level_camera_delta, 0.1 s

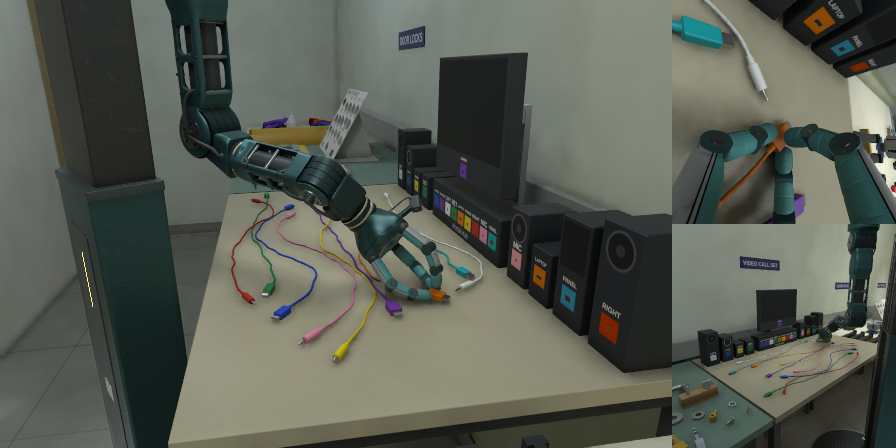R 143 336 719, 65 59 -48, -27 -40 -87, 13, tips 0 -17 152, 8 5 149, -16 9 152. Base. Camera 1210, -1 30 95, 100 3 0

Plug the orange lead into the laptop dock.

R498487501500500500487t500507497i500500500m509495496 B500500500
